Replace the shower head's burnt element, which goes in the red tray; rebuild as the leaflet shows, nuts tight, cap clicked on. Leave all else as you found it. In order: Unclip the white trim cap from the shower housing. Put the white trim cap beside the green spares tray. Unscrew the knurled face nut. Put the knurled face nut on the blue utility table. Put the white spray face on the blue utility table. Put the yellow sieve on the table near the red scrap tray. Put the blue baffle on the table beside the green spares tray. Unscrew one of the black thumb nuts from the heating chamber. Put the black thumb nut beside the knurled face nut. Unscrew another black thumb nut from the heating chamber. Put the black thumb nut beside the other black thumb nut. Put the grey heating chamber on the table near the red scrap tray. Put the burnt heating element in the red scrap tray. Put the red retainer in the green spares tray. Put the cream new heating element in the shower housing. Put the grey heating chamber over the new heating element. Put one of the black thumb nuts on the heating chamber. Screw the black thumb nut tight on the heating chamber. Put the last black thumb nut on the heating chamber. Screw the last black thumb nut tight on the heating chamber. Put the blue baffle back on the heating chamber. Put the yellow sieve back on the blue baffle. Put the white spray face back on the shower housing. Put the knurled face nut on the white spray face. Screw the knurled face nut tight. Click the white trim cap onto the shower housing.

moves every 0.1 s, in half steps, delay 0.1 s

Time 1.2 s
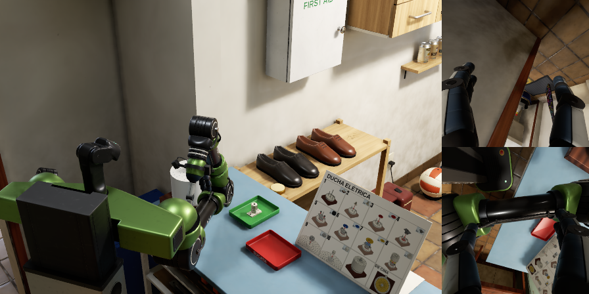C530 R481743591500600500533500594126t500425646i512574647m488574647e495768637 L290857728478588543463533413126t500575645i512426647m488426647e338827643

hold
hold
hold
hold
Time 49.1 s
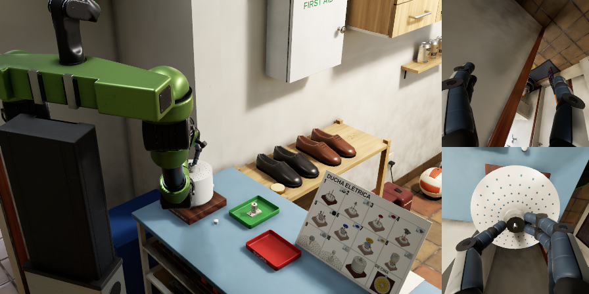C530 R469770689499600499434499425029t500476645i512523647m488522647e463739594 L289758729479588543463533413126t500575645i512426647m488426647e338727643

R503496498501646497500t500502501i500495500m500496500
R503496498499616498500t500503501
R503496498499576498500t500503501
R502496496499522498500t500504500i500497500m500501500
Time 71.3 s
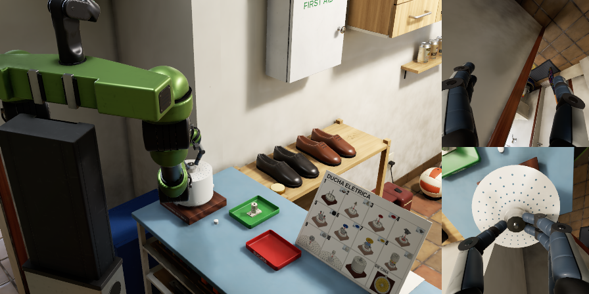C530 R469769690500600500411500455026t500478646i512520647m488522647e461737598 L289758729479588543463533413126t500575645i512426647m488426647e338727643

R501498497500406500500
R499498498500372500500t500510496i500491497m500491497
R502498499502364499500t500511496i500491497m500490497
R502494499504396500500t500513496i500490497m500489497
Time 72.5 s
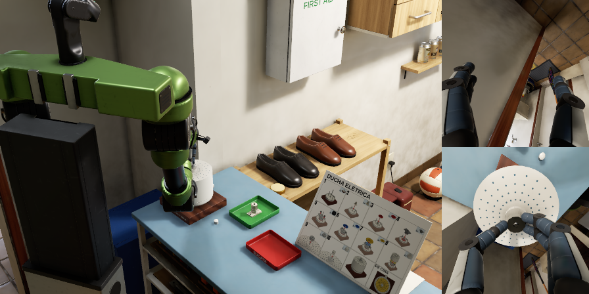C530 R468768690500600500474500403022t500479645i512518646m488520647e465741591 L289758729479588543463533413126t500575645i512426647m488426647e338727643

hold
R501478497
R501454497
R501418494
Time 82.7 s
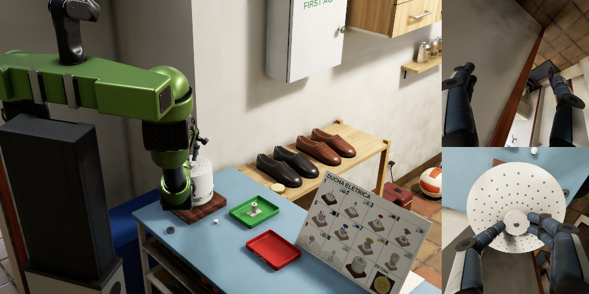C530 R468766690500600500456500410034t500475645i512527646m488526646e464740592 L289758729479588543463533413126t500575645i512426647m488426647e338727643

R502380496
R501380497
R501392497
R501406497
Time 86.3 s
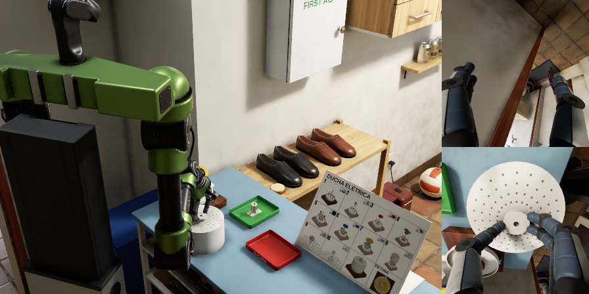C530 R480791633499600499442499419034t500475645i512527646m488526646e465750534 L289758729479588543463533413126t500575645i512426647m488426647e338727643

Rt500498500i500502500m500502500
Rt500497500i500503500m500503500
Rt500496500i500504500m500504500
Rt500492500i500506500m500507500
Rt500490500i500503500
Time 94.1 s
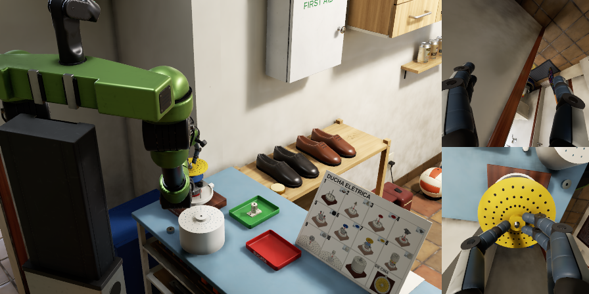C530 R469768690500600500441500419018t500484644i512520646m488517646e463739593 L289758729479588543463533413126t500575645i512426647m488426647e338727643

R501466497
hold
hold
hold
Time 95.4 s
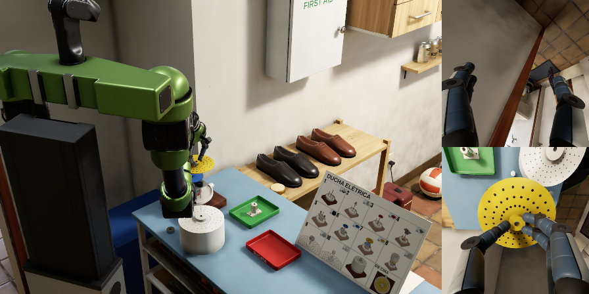C530 R477756672500600501431501428018t500484644i512520646m488517646e466744584 L289758729479588543463533413126t500575645i512426647m488426647e338727643

R558462358508542498500
R560462357510544496500
R560464357510546494500
R560470357509548495500
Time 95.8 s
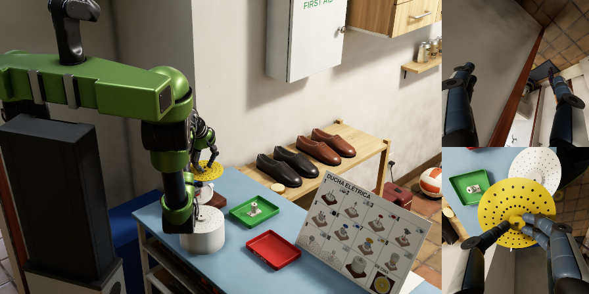C530 R486750650501600505417504445018t500484644i512520646m488517646e467749570 L289758729479588543463533413126t500575645i512426647m488426647e338727643

R559490360506550494500
R557514364503552498500
R553550376499552503500
R546580392499552506500
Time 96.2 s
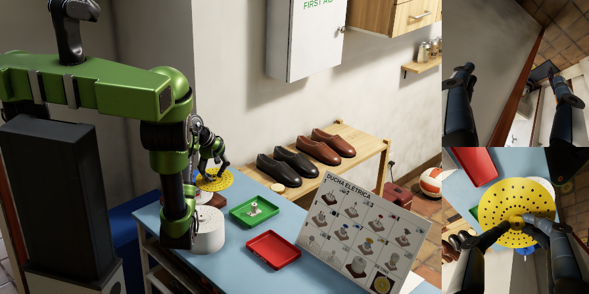C530 R495747629506599509405508469018t500484644i512520646m488517646e467751555 L289758729479588543463533413126t500575645i512426647m488426647e338727643

R539602410495552508500
R532614426494552509500
R528620436494552509500
R527622441494552509500
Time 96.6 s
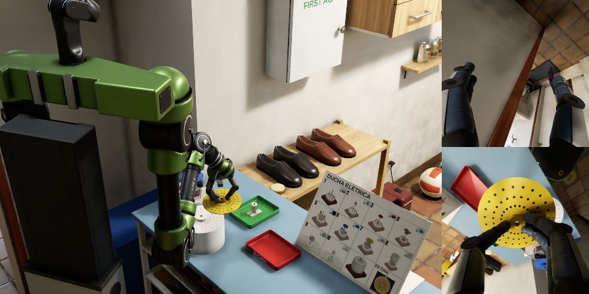C530 R501761614504600506400504496018t500484644i512520646m488517646e464751538 L289758729479588543463533413126t500575645i512426647m488426647e338727643

R528626438494552509500
R528630438495550508500
R528634436496548505500
R527636437497542502500
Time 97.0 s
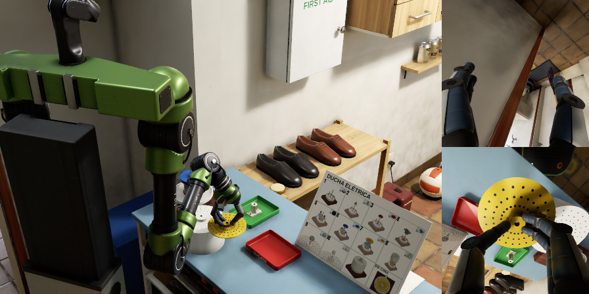C530 R505781605500600502403499524018t500484644i512520646m488517646e460749530 L289758729479588543463533413126t500575645i512426647m488426647e338727643

R524632443498536501500
R520624452500530500500
R514606466500524500500
R509586476500516500500
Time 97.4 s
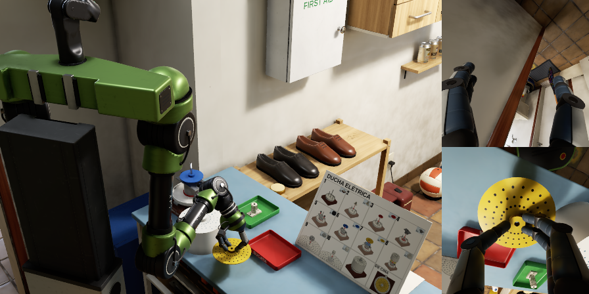C530 R509802596499600501410498544018t500484644i512520646m488517646e455748526 L289758729479588543463533413126t500575645i512426647m488426647e338727643

R504562488500510500500
R503544493
R502530496
R501522497t500508498i500492498m500492498
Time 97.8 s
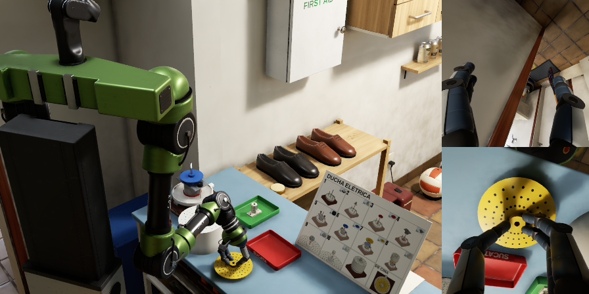C530 R510813594499600501414498551018t500484644i512520646m488517646e454748526 L289758729479588543463533413126t500575645i512426647m488426647e338727643

Rt500503499i500497499m500497499
Rt500499500i500501500m500501500
R501504497t500498500i500502500m500502500
Rt500497500i500503500m500503500
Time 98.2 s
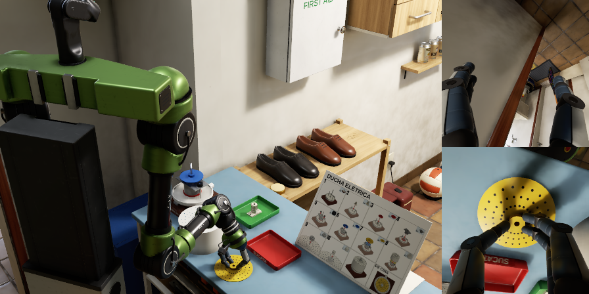C530 R510816593499600501414499551019t500483644i512520646m488517646e455748527 L289758729479588543463533413126t500575645i512426647m488426647e338727643

Rt500496500i500504500m500504500
Rt500496500i500504500m500504500
Rt500496500i500504500m500504500
Rt500496500i500504500m500504500
Rt500496501
Ri500503501m500503501
Ri500503501
hold
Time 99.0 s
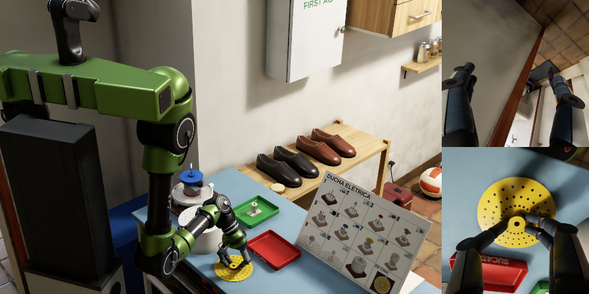C530 R510816594499600501414499551030t500478644i512526646m488523646e455748527 L289758729479588543463533413126t500575645i512426647m488426647e338727643

hold
R501478497
R498450501500498500500t500498501i500501500
R493416519500494500500t500498501i500499500
R482392539500488500500i500497500
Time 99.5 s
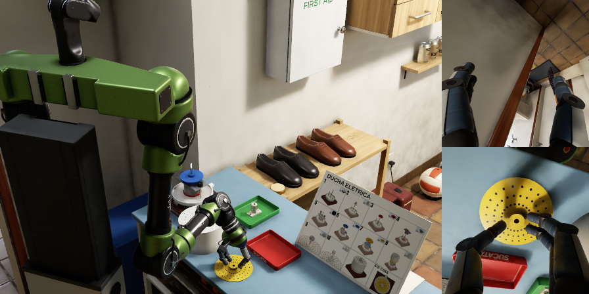C530 R510812594499600501414499550033t500476645i512527646m488524647e454748526 L289758729479588543463533413126t500575645i512426647m488426647e338727643

R472386564502480499500
R463388584503474498500
R457394594505470497500
R454398601509466495500
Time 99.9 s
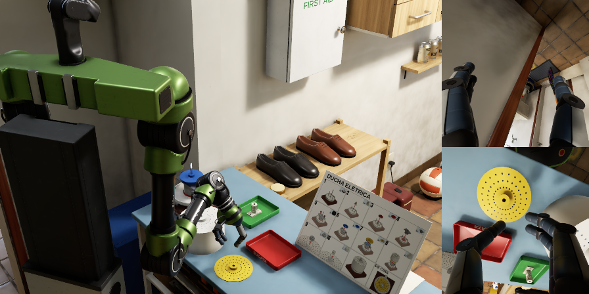C530 R505795604500600502409499541032t500475645i512525646m488524647e458749529 L289758729479588543463533413126t500575645i512426647m488426647e338727643

R454400604510462494500
R452400605509458492500
R452400605509458492500t500499500
R452402605508458490500
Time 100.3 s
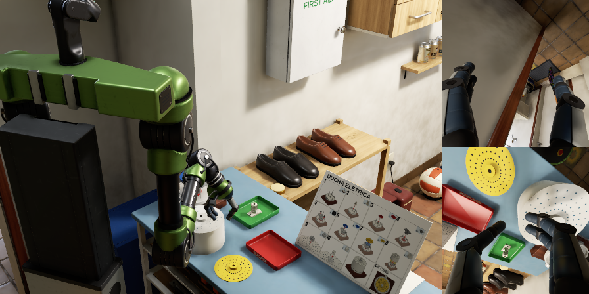C530 R498779621504600507402502522032t500475645i512524646m488524647e464751538 L289758729479588543463533413126t500575645i512426647m488426647e338727643

R451410610505462492500
R449420616504464495500
R447436624501466497500
R445452628500468500500
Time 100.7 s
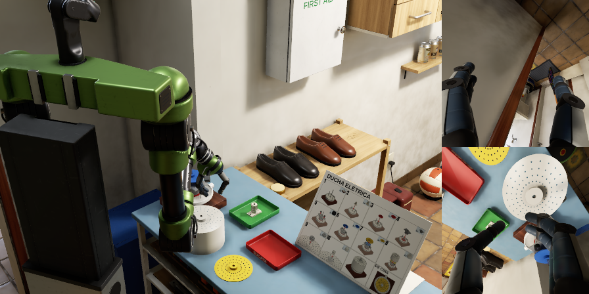C530 R491765639506599510400506501033t500474645i512524646m488524647e466751554 L289758729479588543463533413126t500575645i512426647m488426647e338727643

R444470633497470502500
R440482636495474503500
R440490638491478505500
R440496638490482506500
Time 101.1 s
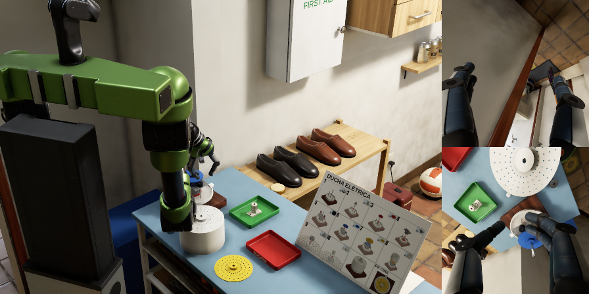C530 R482761660504600508401505485033t500474645i512524646m488524647e465748574 L289758729478588543463533413126t500575645i512426647m488426647e338727643

R444498633490486506500
R447498624490490506500
R456498604493492504500
R467498579497494502500
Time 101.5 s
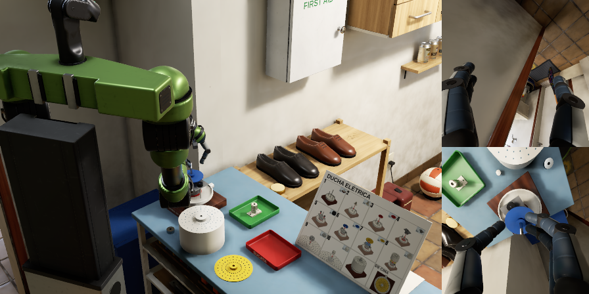C530 R472761681501600502403501477033t500474645i512524646m488524647e462739594 L289758729478588543463533413126t500575645i512426647m488426647e338727643

R480498548
hold
R497498507
hold
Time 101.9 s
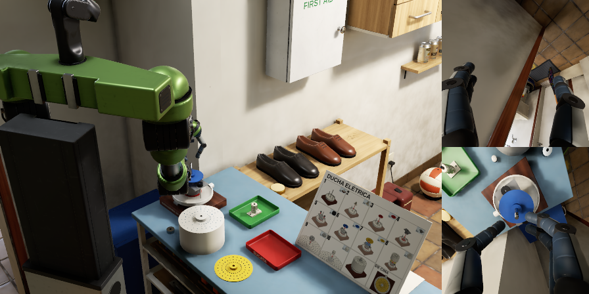C530 R469760689500600500403500475033t500474645i512524646m488524647e460733603 L289758729479588543463533413126t500575645i512426647m488426647e338727643

hold
hold
R501528497
R501556497498500501500
R502580496
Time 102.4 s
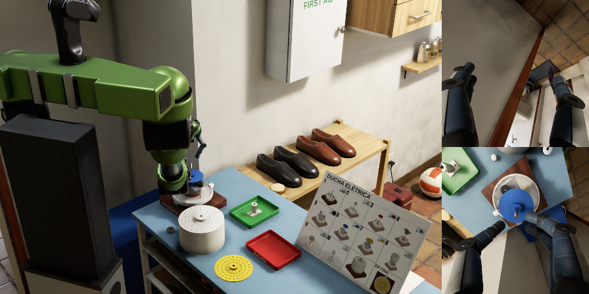C530 R469761690500600501403500475033t500474645i512524646m488524647e460733603 L289758729479588543463533413126t500575645i512426647m488426647e338727643

R503584498
R502574496
R501560497
R501542497
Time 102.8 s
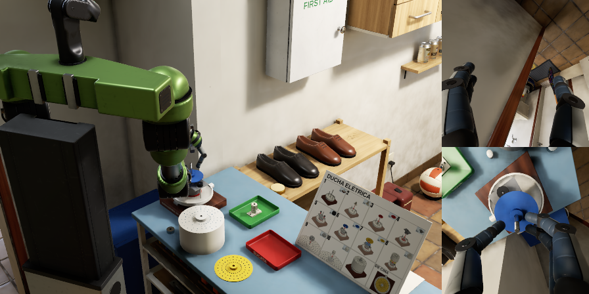C530 R469774690500600499403500475033t500474645i512524646m488524647e461735601 L289758729479588543463533413126t500575645i512426647m488426647e338727643

R501530497
R501518497
R501514497
hold
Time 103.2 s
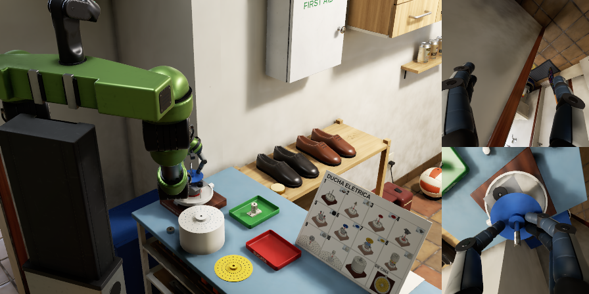C530 R469780690500600500403500475033t500474645i512524646m488524647e461735600 L289758729479588543463533413126t500575645i512426647m488426647e338727643

hold
hold
Rt500504500i500496500m500496500
hold
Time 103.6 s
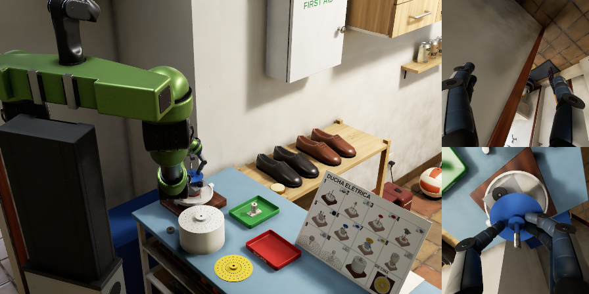C530 R469780690500600500403500475033t500474645i512524646m488524646e461735600 L289758729479588543463533413126t500575645i512426647m488426647e338727643

Ri500496500m500495500
Rt500504500i500496500m500496500
Rt500504500i500496500m500496500
Rt500504500i500499500m500496500
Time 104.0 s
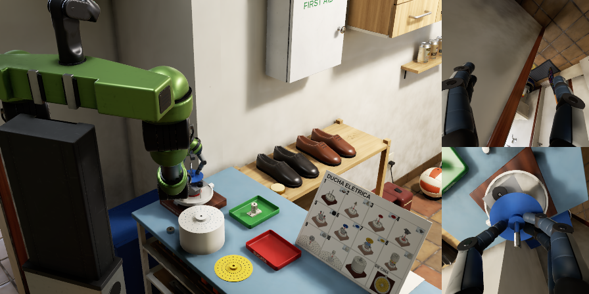C530 R469780690500600500403500475025t500478645i512521646m488520646e461735600 L289758729479588543463533413126t500575645i512426647m488426647e338727643

Rt500504500i500501500m500496500
Rt500504500m500496500
Rt500504500m500501500
Rt500502499i500497499m500498499
R501504494t500506497i500493498m500494498
Rt500511495i500489497m500489496
Rt500512495m500489496
R502500496m500490497
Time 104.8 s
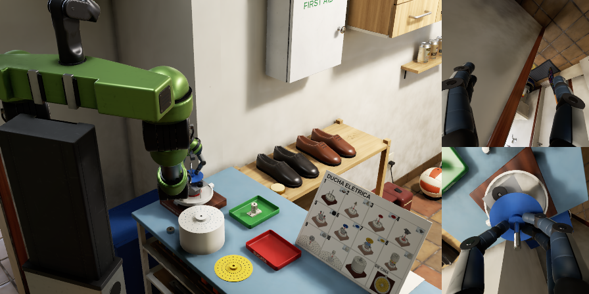C530 R469780690500600500403500475018t500482644i512519646m488516646e461735600 L289758729479588543463533413126t500575645i512426647m488426647e338727643

Rt500511496
R502498496
R502496496
hold
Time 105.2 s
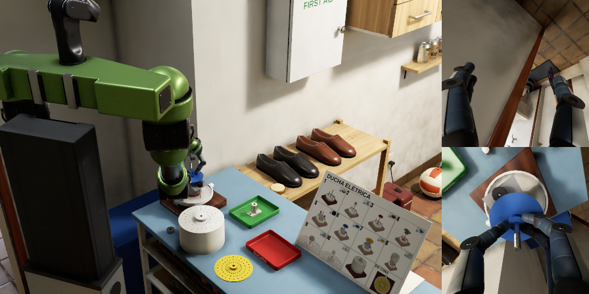C530 R469780690500600500403500475017t500483644i512519646m488516646e461735600 L289758729479588543463533413126t500575645i512426647m488426647e338727643

R501494497
R501490497
R501486497
R501472497
